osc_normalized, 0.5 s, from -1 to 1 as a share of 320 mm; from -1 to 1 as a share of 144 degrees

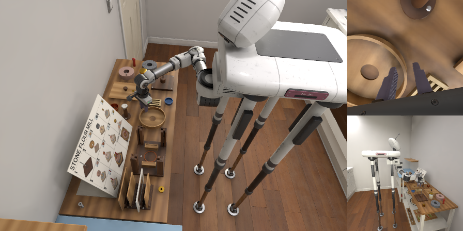R 583 -143 34, -1 -1 -100, 75 -66 0, 30. Base. Camera 387 745 1073, 1 -63 -77, -100 -8 5

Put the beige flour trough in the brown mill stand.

[-0.001, 0.000, -0.026, 0.001, -0.001, 0.000, 0.45, 0.000, 0.000, 0.000]
